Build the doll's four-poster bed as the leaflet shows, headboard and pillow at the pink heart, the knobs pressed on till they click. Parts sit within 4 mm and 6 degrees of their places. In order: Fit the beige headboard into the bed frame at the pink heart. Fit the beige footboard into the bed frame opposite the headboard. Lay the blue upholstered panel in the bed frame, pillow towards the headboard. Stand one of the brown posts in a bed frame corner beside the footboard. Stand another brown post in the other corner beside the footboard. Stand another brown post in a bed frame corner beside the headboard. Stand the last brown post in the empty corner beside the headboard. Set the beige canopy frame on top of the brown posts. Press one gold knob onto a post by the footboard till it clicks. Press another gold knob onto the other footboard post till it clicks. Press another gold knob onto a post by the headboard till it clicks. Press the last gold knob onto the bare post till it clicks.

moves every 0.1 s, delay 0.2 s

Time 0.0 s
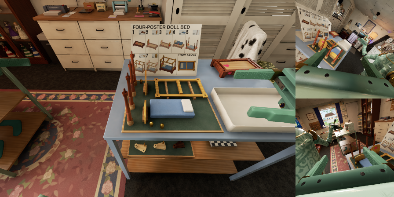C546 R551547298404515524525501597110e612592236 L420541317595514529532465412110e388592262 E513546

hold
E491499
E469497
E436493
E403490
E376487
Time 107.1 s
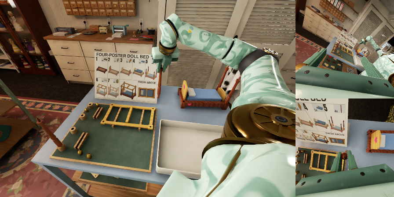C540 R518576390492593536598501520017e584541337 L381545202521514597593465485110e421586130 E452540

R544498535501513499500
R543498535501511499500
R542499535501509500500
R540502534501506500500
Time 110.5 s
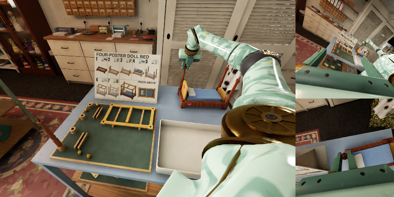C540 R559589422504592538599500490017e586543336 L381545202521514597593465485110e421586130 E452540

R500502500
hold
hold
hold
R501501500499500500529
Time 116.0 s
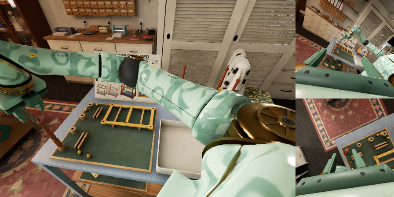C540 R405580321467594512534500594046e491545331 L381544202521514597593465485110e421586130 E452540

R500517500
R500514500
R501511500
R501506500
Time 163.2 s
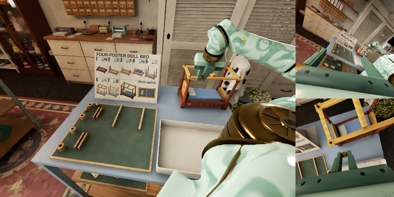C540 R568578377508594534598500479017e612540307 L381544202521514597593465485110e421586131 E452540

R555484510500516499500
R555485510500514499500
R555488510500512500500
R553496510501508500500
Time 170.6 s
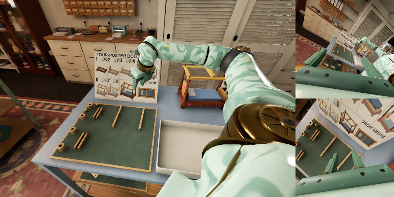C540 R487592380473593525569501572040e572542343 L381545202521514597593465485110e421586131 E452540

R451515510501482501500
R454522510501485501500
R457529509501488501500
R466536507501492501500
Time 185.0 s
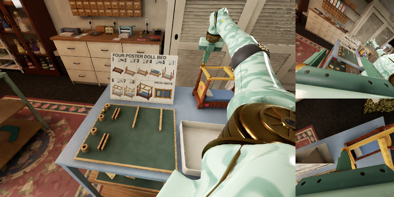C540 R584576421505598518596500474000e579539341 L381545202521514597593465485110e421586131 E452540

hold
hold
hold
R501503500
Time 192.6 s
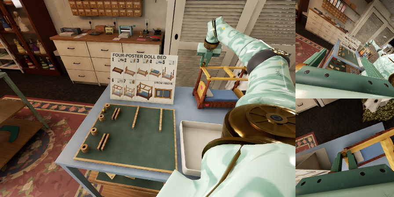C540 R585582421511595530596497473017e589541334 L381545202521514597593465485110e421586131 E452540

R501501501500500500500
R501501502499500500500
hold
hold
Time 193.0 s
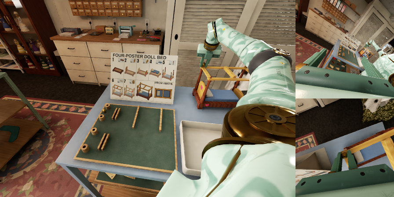C540 R585582421512594531596497473017e590541334 L381545202521514597593465485110e421586131 E452540

hold
hold
R500500500
hold
hold
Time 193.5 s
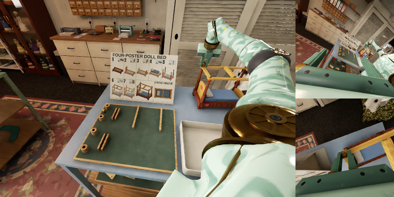C540 R585582421511595530596497473017e589541334 L381545202521514597593465485110e421586131 E452540

hold
R500500500500500500523
hold
hold
hold
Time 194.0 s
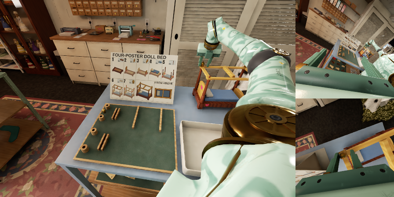C540 R585582421512595530596497473034e589541334 L381545202521514597593465485110e421586131 E452540

hold
R500495500
R500487500
R495477496
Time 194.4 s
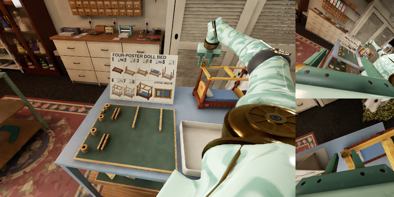C540 R585582421512595530596497473040e589541334 L381545202521514597593465485110e421586131 E452540

R488471489
R479479480
R469496471500499500500
R463509467499498500500
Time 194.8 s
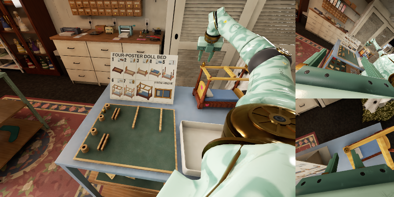C540 R581572418511595531596497473040e589540334 L381545202521514597593465485110e421586131 E452540

R460514465499498501500
R459516465499497501500
R459516466500496501500
R458517468500496501500
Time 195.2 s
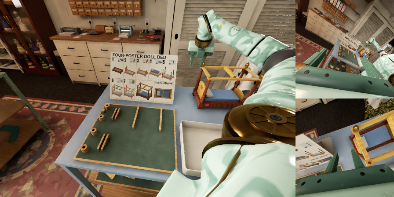C540 R565576404511594531597497476040e596538328 L381545202521514597593465485110e421586131 E452540

R458517469499496501500
R456517470499496501500
R456517472499496501500
R455517473499495501500
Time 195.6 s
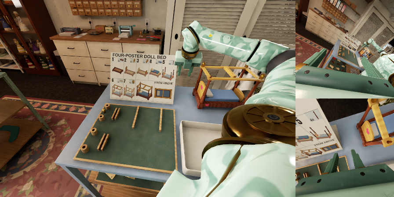C540 R547583391509594533598498482040e597538326 L381545202521514597593465485110e421586131 E452540

R454517475500495501500
R453517477500496500500
R452516479500496500500
R452516482500496501500e469512520
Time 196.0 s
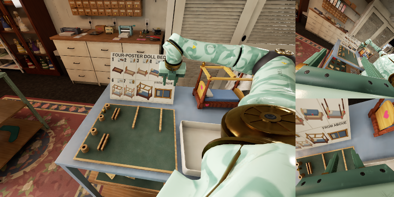C540 R527590380506594533599498488040e591541332 L381545202521514597593465485110e421586131 E452540

R451516484500496501500e463510520
R450515487500496501500
R450516491500496501500
R450516495500496501500
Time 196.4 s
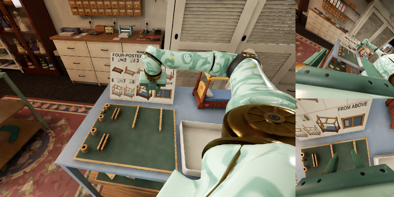C540 R506597372504594534600498494040e577546341 L381545202521514597593465485110e421586131 E452540

R449515498500496501500
R449515501501496501500
R449515504501496501500e453506505
R448515506501495501500e452501502
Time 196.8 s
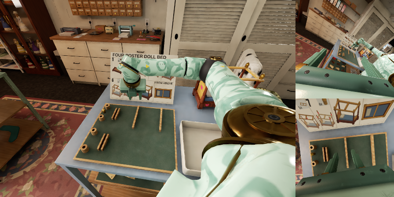C540 R484604371501594534600499499040e557552347 L381545202521514597593465485110e421586131 E452540

R448514507501495501500e452499499
R449514506500496501500e452501495
R449514506501497501500e450501492
R452515507501498501500e452504488
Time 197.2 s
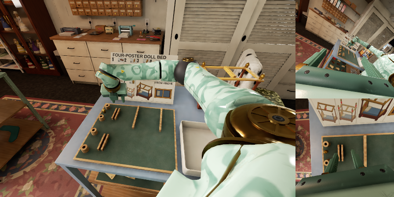C540 R461611373499594534600499506040e536553348 L381545202521514597593465485110e421586131 E452540

R456518507
R468519505
R481517502
R492512501
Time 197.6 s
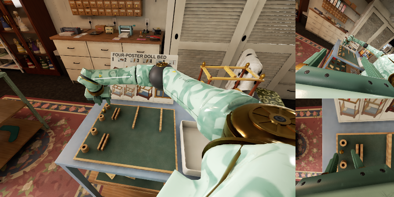C540 R441619376498594534600499508040e514555343 L381545202521514597593465485110e421586131 E452540

hold
R501501501
hold
hold
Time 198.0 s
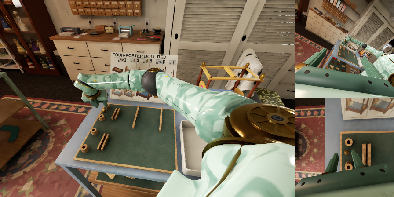C540 R437623376497594535600500508040e508558339 L381544202521514597593465485110e421586131 E452540

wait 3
R501499500
hold
hold
R501501500
R502507500
R503513501501499500500e500501500
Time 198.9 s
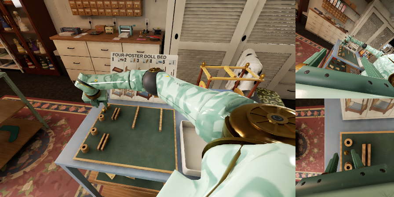C540 R438623376497594535600500508040e508558340 L381545202521514597593465485110e421586131 E452540

R502516501
R501516500
R501515499
R501511500
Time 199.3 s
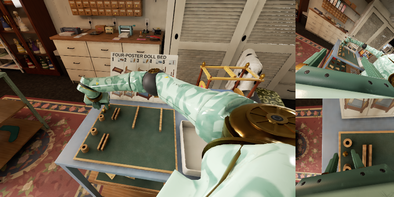C540 R439628377497593536600500509040e508559339 L381545202521514597593465485110e421586131 E452540

R501507500
hold
hold
R500499499
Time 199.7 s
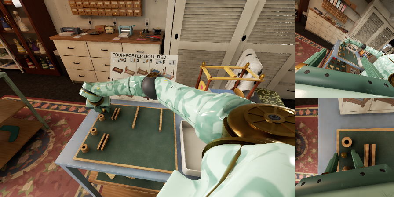C540 R439633377497593536600500509040e508562338 L381545202521514597593465485110e421586131 E452540

hold
hold
R500499500500500500460
hold
hold
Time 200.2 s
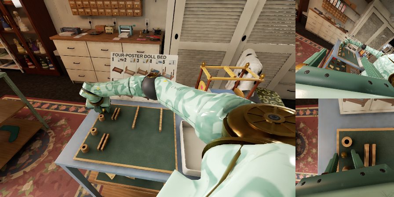C540 R439633377497593536600500509037e508562338 L381545202521514597593465485110e421586131 E452540

hold
R501495500
R501488500
R502480500
R506474500
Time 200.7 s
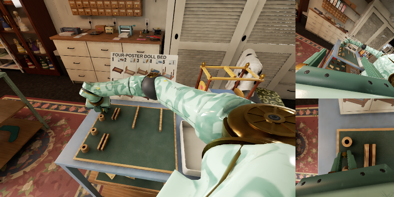C540 R439632377497593536600500509017e508562338 L381545202521514597593465485110e421586131 E452540

R517471502
R532472503
R543475504499502500500
R548479505499503499500
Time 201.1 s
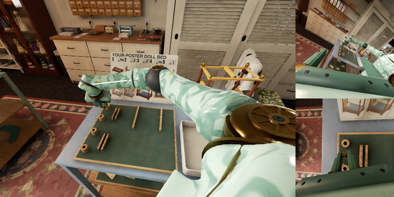C540 R442622377497593536600500509017e513556342 L381545202521514597593465485110e421586131 E452540

R550482505499504499500
R551483504500505499500
R552483504500505499500
R552482505500505500500
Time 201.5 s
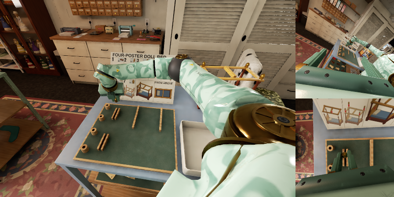C540 R462612379498593536600500505017e533550348 L381545202521514597593465485110e421586131 E452540

R552483505499505500500
R551483505499506499500
R551483504500506499500
R551483504500505499500
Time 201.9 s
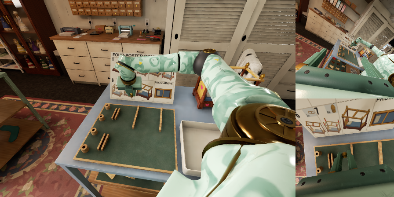C540 R484605380500593536600501498017e554545348 L381545202521514597593465485110e421586131 E452540

R552482505499505499500
R551482505499505499500
R551482505500506500500
R551483505500506500500
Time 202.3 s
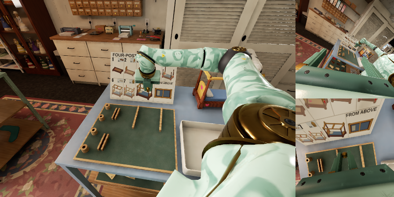C540 R505597382503593535600500490017e573543343 L381545202521514597593465485110e421586131 E452540

R552483504500505499500
R551482504500505499500
R551482505500506499500
R551482505500506500500
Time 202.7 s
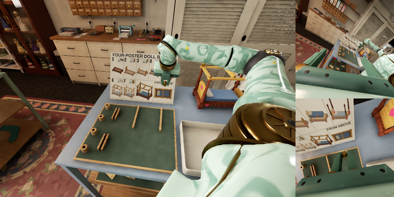C540 R527589384506593535598500483017e589542334 L381545202521514597593465485110e421586131 E452540

R551483504500505500500
R551483504500505499500e520503478
R551483504500505499500e517503479
R550483505500505499500e516502479
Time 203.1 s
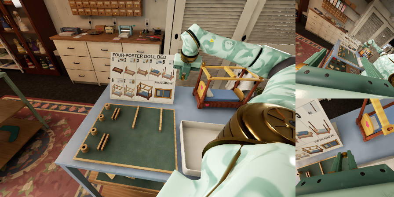C540 R549582386509593534597500475017e601542323 L381545202521514597593465485110e421586131 E452540

R549484504e512501483
R547488504500502500500
R538495503
R524504502
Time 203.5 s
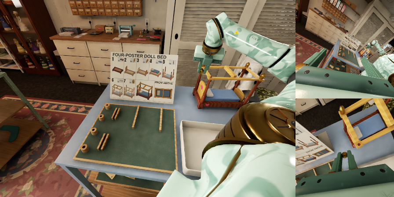C540 R568575387511593534595500469017e608543314 L381544202521514597593465485110e421586131 E452540

R511507501500500499500
R504504501
hold
hold
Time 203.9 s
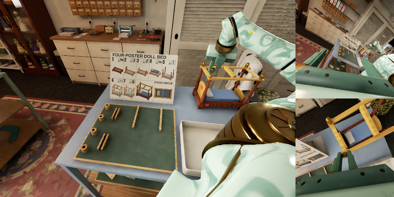C540 R582575388511594533595500468017e610543310 L381544202521514597593465485110e421586131 E452540

hold
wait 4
R499500499
hold
hold
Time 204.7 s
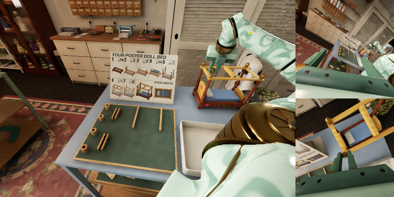C540 R583575388512593533595500468017e610543310 L381544202521514597593465485110e421586131 E452540

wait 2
R501502499501500499500
R501504498502500498500
R500505498
R500505499
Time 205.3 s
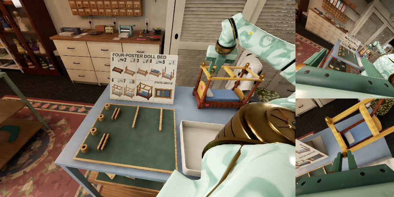C540 R583575388512593534595499468017e611543309 L381544202521514597593465485110e421586131 E452540

R500505500
R500505500
R500505500
R500505500
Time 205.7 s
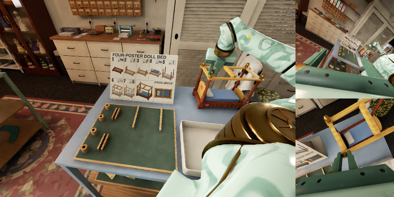C540 R583578388513593535595498468017e611544308 L381544202521514597593465485110e421586131 E452540

R500505500
R500505499
R500505499
R500506500
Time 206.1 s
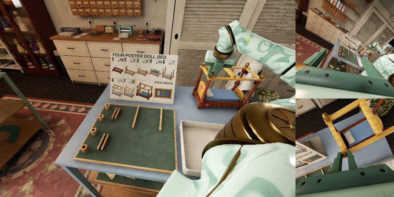C540 R582580388513593535595498468017e611544308 L381544202521514597593465485110e421586131 E452540

R501508500
R501510500
R501512501
R501512501
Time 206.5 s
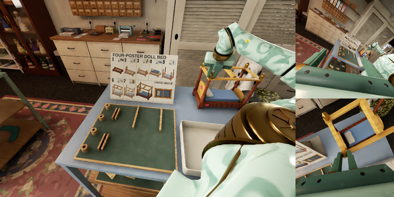C540 R582581388513592536595499468017e612545308 L381545202521514597593465485110e421586131 E452540

R501510501
R501501501499500500500
hold
hold
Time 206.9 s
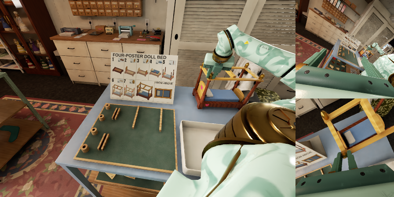C540 R582582388513592536595499468017e612545308 L381545202521514597593465485110e421586131 E452540

hold
hold
R501501500
hold
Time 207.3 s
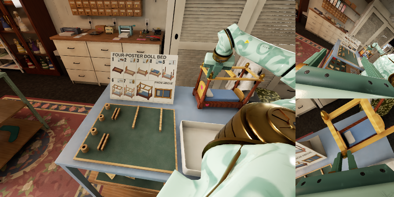C540 R582582388513592536595499468017e612545308 L381545202521514597593465485110e421586131 E452540

R500500500500500500500
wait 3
R500500500500500500540
R500500500500500500540
R500500500500500500532
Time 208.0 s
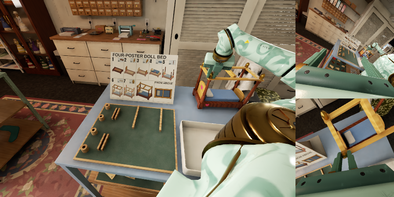C540 R582582388513593536595499468017e612545307 L381544202521514597593465485110e421586131 E452540

hold
R500497500
R501491499499500500500
R501482499
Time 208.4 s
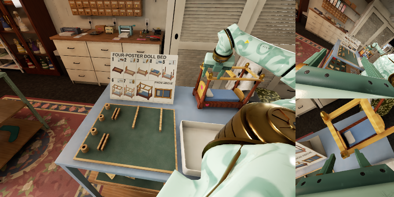C540 R582582388513593536595499468060e612545307 L381544202521514597593465485110e421586131 E452540

R499470500
R493463501
R482463503
R471469505
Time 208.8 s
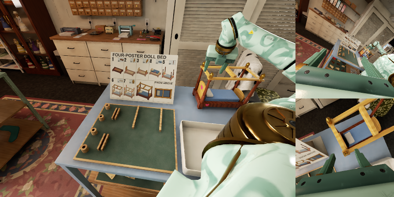C540 R582572388513593535595499468060e611542309 L381544202521514597593465485110e421586131 E452540

R461480506
R455489507e478493528
R452495507e475497529
R453500506
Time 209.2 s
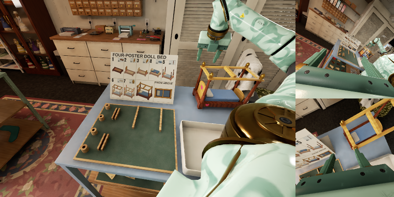C540 R568561390513593535595499468060e605537318 L381545202521514597593465485110e421586131 E452540

R457501506
R464500506
R475499504
R485499502
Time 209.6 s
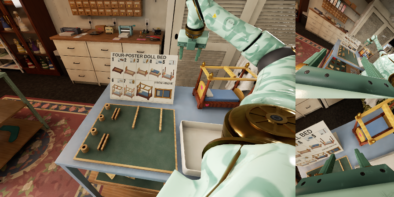C540 R549561393513593535595498468060e594538330 L381545202521514597593465485110e421586131 E452540

R494499501
hold
R500500500
hold
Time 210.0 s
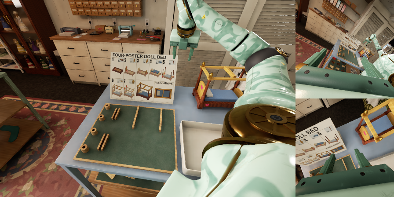C540 R543560394513593535595498468060e588540335 L381545202521514597593465485110e421586131 E452540

hold
hold
hold
hold
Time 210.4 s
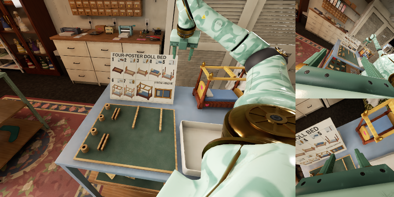C540 R543561394513593535595499468060e588540335 L381545202521514597593465485110e421586131 E452540

hold
hold
hold
hold
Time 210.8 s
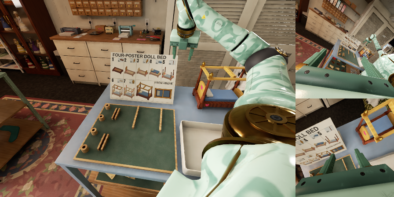C540 R543561394513593535595499468060e588540335 L381545202521514597593465485110e421586131 E452540

done
